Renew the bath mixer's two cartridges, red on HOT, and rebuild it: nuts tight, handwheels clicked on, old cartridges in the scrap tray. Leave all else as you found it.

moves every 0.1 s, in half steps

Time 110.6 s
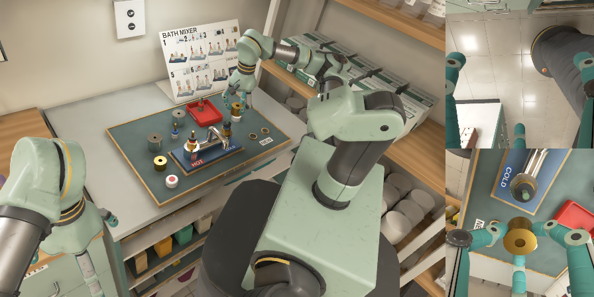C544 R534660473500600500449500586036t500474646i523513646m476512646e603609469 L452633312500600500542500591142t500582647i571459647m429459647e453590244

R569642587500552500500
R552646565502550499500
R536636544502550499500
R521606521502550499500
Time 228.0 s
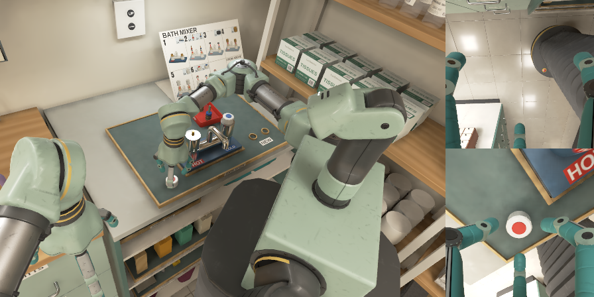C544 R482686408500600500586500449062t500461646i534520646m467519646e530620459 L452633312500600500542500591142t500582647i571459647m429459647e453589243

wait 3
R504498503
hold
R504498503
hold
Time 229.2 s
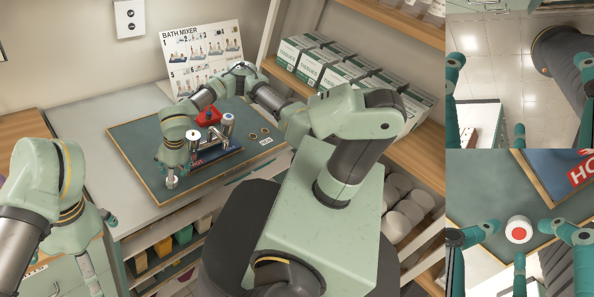C544 R482689409500600500586500449054t500465646i530517646m470518646e530622460 L452633312500600500542500591142t500582647i571459647m429459647e453589243

R501528502t500504500i496498500m504498500
R503516501500500500500t500504500m504498500
Rt500504500i496498500m504498500
R502500499t500504500i496498500m504498500
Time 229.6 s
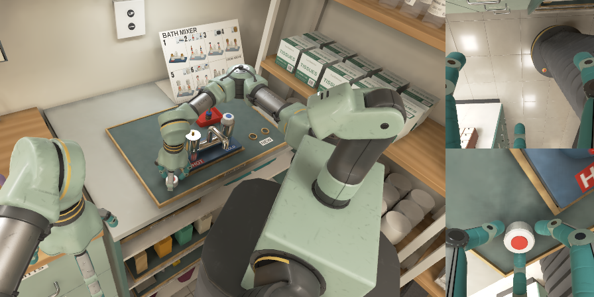C544 R482693409500600500586500449044t500469646i526515646m474515646e530624459 L452633312500600500542500591142t500582647i571459647m429459647e453589243

Rt500504500m504498500
Rt500504500i497498500m504498500
Rt500504500i497498500m504497500
Rt500499500i496498500m499500500
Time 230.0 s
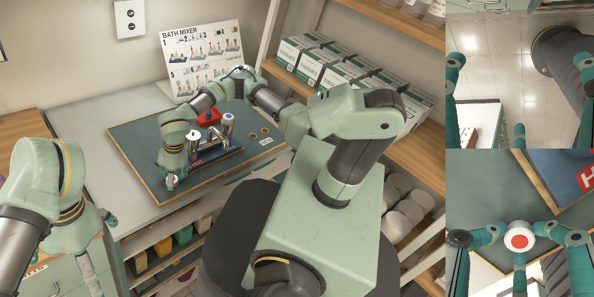C544 R482693409500600500586500449037t500473647i523514647m478513647e530624459 L452633312500600500542500591142t500582647i571459647m429459647e453589243

Rt500514494i483490492m518489491
R503494501t500528485i467480477m534480476
R504470503t500532482i464479473m538479471
R506436506t500527486i469482478m533482477
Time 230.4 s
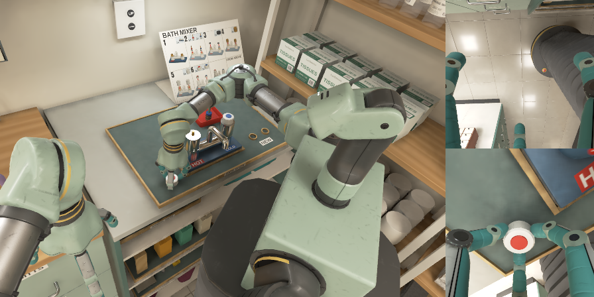C544 R482692409500600500586500449032t500475645i520512645m479512645e530624459 L452633312500600500542500591142t500582647i571459647m429459647e453589243

R512390521
R521352541
R533334568i470481479
R548334595
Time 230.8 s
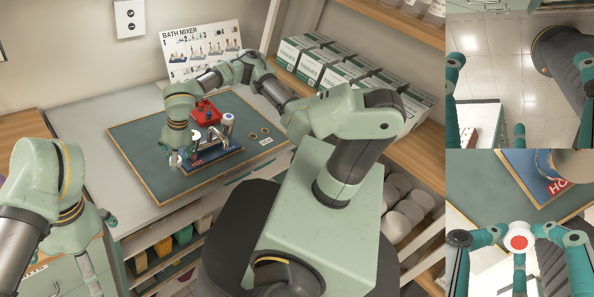C544 R484671416500600500586500449032t500475645i520512645m479512645e535612462 L452633312500600500542500591142t500582647i571459647m429459647e453589243

R559360618t500528485i468480476m535480475
R566392631t500532482i464478472m538478470
R559446614t500535479i461476467m541477465
R545490585t500534479m541477466
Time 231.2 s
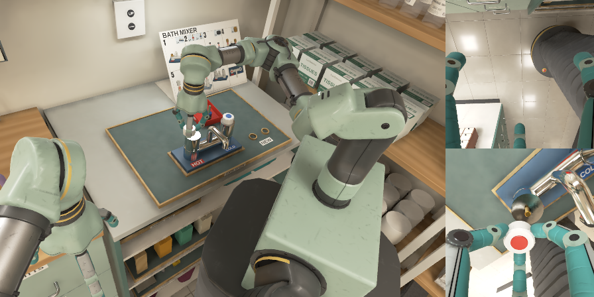C544 R493656434500600500586500449032t500476645i520512645m480512645e553601468 L452633312500600500542500591142t500582647i571459647m429459647e453589243

R527514549t500529484i466479475m536480474
Rt500526487i470481479m532481478
hold
hold
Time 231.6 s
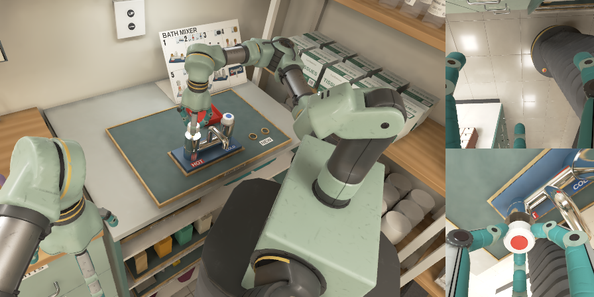C544 R495658438500600500586500449032t500475645i521512645m479512645e558603470 L452633312500600500542500591142t500582647i571459647m429459647e453589244

hold
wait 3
R501498497
R502500495
R502504495
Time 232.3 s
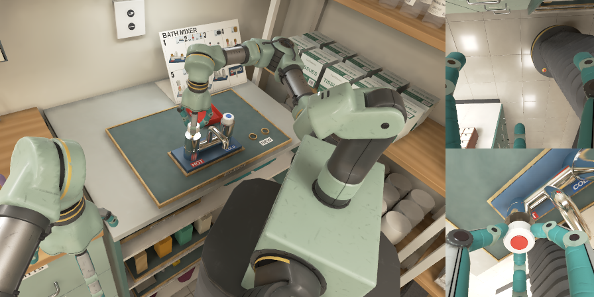C544 R495658438500600500586500449032t500475645i520512645m479512645e558603470 L452633312500600500542500591142t500582647i571459647m429459647e453589243

R503508496
R501510497
R502512499
R502512499
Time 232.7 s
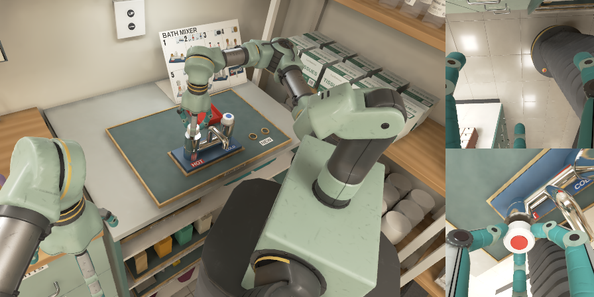C544 R495660438500600500586500449032t500475645i520512645m479512645e558604470 L452633312500600500542500591142t500582647i571459647m429459647e453589243

R502514499
R502514499
R502514499
R503512498
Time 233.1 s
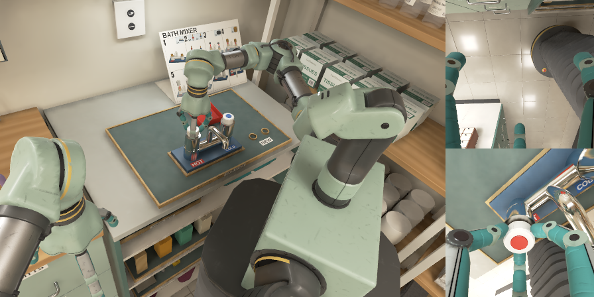C544 R495662438500600500586500449032t500475645i521512645m479512645e558605470 L452633312500600500542500591142t500582647i571459647m429459647e453589243

R502512499
R502516499t500528485i468479476m535481475
R502520499t500531482i464477472m538479471
R502524499t500535479i461475467m541477466
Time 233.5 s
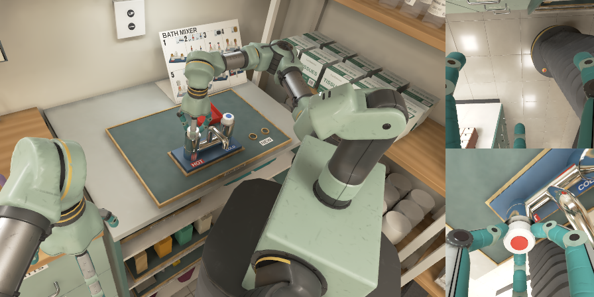C544 R495663438499600500586501449032t500475645i521512645m480512645e558605470 L452633312500600500542500591142t500582647i571459647m429459647e453589244

R500498500500500500500t500536477i460475464m542476463
R502498499499500498500i459476464
Rm541475463
hold
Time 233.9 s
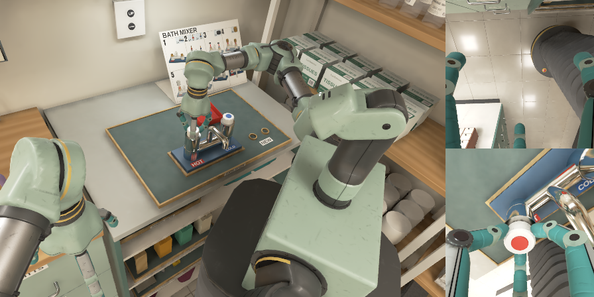C544 R495663438500600500586500448032t500476645i521512645m480513645e558605470 L452633312500600500542500591142t500582647i571459647m429459647e453590244

hold
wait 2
R503502498
R503506498
R503510498
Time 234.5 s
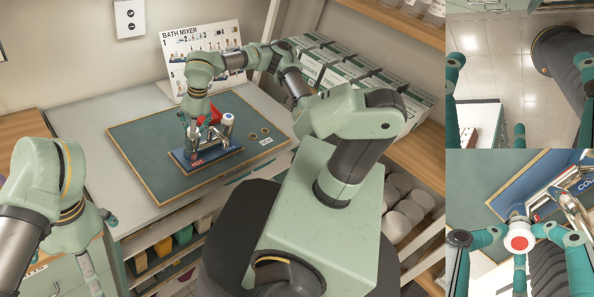C544 R495663438500600500586500448032t500476645i520512645m480512645e558605470 L452633312500600500542500591142t500582647i571459647m429459647e453589244

R503514498
R503518498
R502520499
R502524499
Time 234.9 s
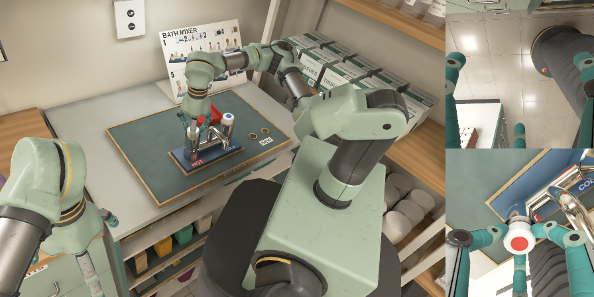C544 R495663438499600500586501448031t500476645i520512645m480512645e558606470 L452633312500600500542500591142t500582647i571459647m429459647e453589244

R502528499
R500498500500500500500
R502498499499500498500
hold
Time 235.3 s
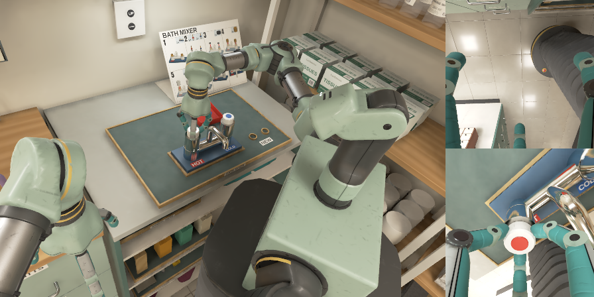C544 R495663438500600500586500448031t500476645i520513645m480512645e558606470 L452633312500600500542500591142t500582647i571459647m429459647e453590244

R502498499
hold
hold
Rt500534480i461476467m541476466
Rt500518492i478487488m523487488
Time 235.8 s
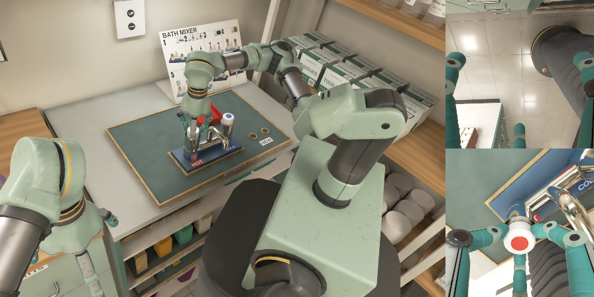C544 R495663438500600500586500448032t500476645i520513645m479512645e558606470 L452633312500600500542500591142t500582647i571459647m429459647e453589244

R503498498500502500500t500499500i499500500m501500500
Rt500498500i501500500m499501500
R503496496t500498500i502501500m498501500
R501480497499500498500t500497500i502501500m498501500
R504456495499498498500t500491500i508505500m491505500
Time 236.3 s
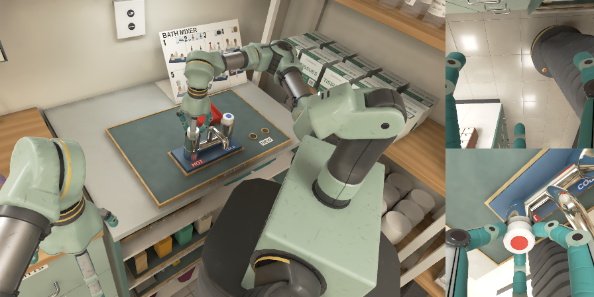C544 R495663438500600500585500448038t500473645i523514645m477514646e558605470 L452633312500600500542500591142t500582647i571459647m429459647e453589243

R517420489t500482501i515508501m486508501
R533390477t500487501i513507501
R555370463i508504501
R573364450
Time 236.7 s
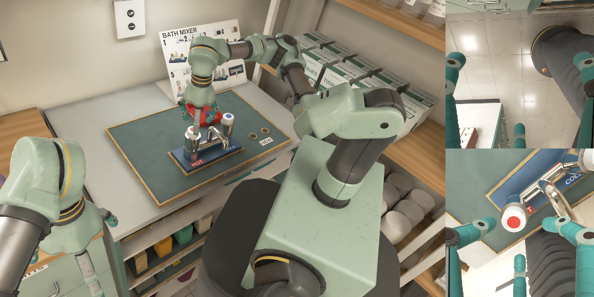C544 R498650436500600499586499448068t500457646i536521646m464521647e560599470 L452633312500600500542500591142t500582647i571459647m429459647e453589243

R585372443
R589388442
R577422448
R560456460
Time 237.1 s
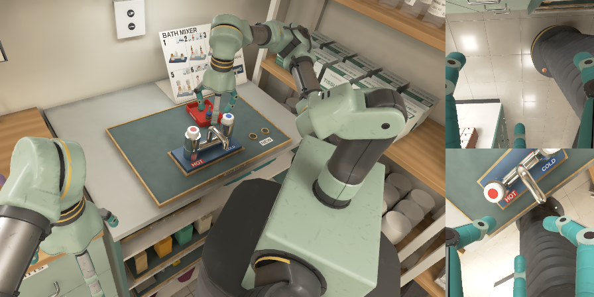C544 R509633428500600500586500448069t500457646i537522647m463522647e565590469 L452633312500600500542500591142t500582647i571459647m429459647e453589243

R538482474
hold
hold
hold
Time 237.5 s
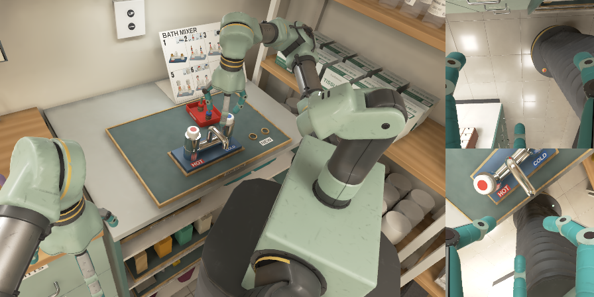C544 R515630425501600500586499448069t500457646i537522647m463522647e567590468 L452633312500600500542500591142t500582647i571459647m429459647e453589244

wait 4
R501498497
hold
hold
hold
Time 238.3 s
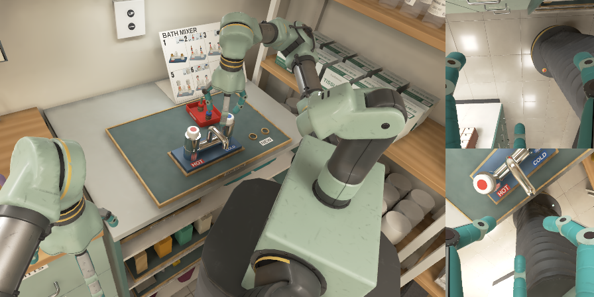C544 R515630424501600499586499448069t500457646i537522647m463522647e566589468 L452633312500600500542500591142t500582647i571459647m429459647e453589244

hold
hold
hold
hold
